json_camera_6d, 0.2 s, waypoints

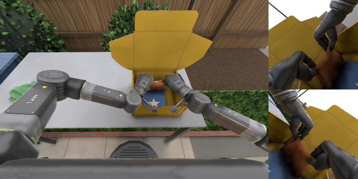R 184 -44 632, -14 -10 99, -47 -87 -15, 2, tips 17 36 125, 21 55 127, 2 52 127, -13 47 122, -28 49 109. L 79 -45 631, 14 -10 99, -47 87 15, 2, tips 17 -36 125, 22 -54 127, 6 -52 128, -13 -47 122, -28 -49 109. Base. Head 0 54. Camera 631, 0 -57 -82
{"right": {"position": [0.184, -0.044, 0.632], "rotation": [-0.871, 0.485, -0.076, -0.471, -0.869, -0.153], "gripper": 0.002, "thumb": [0.017, 0.036, 0.125], "index": [0.021, 0.055, 0.127], "middle": [0.002, 0.052, 0.127], "ring": [-0.013, 0.047, 0.122], "little": [-0.028, 0.049, 0.109]}, "left": {"position": [0.079, -0.045, 0.631], "rotation": [0.872, 0.484, -0.074, -0.470, 0.870, 0.151], "gripper": 0.002, "thumb": [0.017, -0.036, 0.125], "index": [0.022, -0.054, 0.127], "middle": [0.006, -0.052, 0.128], "ring": [-0.013, -0.047, 0.122], "little": [-0.028, -0.049, 0.109]}, "base": [0.000, 0.000, 0.000], "head": [0.001, 0.949]}

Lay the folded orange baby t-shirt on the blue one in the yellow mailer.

{"right": {"position": [0.184, -0.035, 0.629], "rotation": [-0.871, 0.482, -0.094, -0.470, -0.874, -0.122], "gripper": 0.000, "thumb": [0.019, 0.071, 0.108], "index": [0.019, 0.030, 0.117], "middle": [0.005, 0.039, 0.120], "ring": [-0.013, 0.047, 0.122], "little": [-0.027, 0.049, 0.109]}, "left": {"position": [0.078, -0.035, 0.630], "rotation": [0.872, 0.482, -0.090, -0.471, 0.874, 0.120], "gripper": 0.000, "thumb": [0.019, -0.070, 0.109], "index": [0.018, -0.031, 0.116], "middle": [0.005, -0.037, 0.120], "ring": [-0.013, -0.047, 0.121], "little": [-0.028, -0.049, 0.109]}, "base": [0.000, 0.000, 0.000], "head": [0.002, 0.948]}
